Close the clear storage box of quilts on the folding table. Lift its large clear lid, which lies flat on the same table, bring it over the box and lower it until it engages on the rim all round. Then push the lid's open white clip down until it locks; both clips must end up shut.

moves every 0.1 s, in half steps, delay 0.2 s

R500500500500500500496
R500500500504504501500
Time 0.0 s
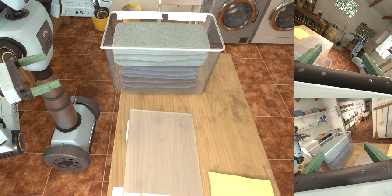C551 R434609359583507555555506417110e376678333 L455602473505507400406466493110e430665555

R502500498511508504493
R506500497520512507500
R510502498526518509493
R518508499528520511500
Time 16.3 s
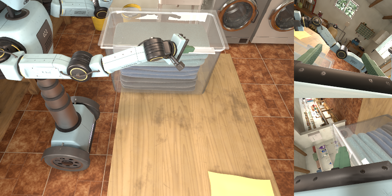C551 R551642428577537552469593480000e437644401 L455602473505507400406466493110e430665555

R502536500
R500532502
R499526508
R501518514
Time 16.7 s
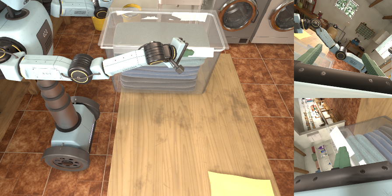C551 R551648428577538552468592479000e437647401 L455602473505507400406466493110e430665555

R501514518
R501510516
R500506512
hold
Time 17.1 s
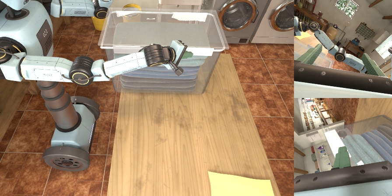C551 R551652430577538551468593479000e437651402 L455602473505507400406466493110e430665555

hold
R490498492500498500510
R483494473500498500527e494530491
R479488451
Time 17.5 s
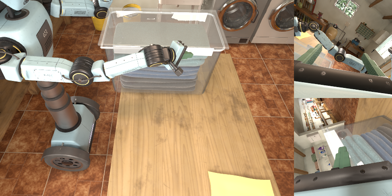C551 R551652430577538551468593479000e437652402 L455602473505508400406466493110e430665555

R475484442500500500538
R468480437
R462476438500500500540
R460474438500500500534
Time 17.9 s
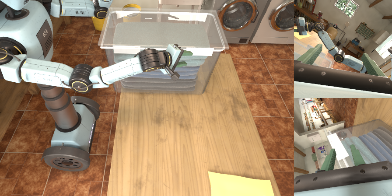C551 R546649420577538551468593479048e436658398 L455602473505507400406466493110e430665555

R460472438500500500540
R466476445
R472482458
R485490476500498500500
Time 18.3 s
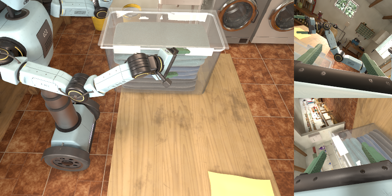C551 R537643406577538551469593479106e434664390 L455602473505507400406466493110e430665555

hold
R500500500
hold
hold
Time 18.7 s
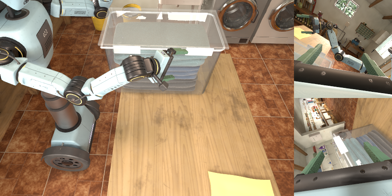C551 R534642402577538552469593479110e433664386 L455602473505507400406466493110e430665555

hold
hold
hold
hold
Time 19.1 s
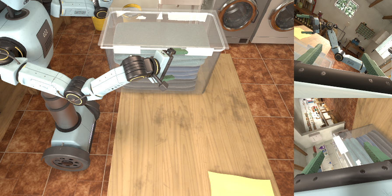C551 R534642402577538552469593479110e433664386 L455602473505507400406466493110e430665555

hold
hold
hold
hold
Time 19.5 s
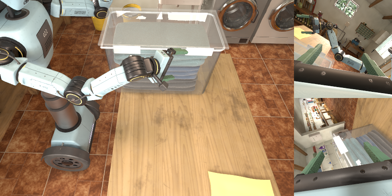C551 R534642402577538552469593479110e433664386 L455602473505507400406466493110e430665555

done
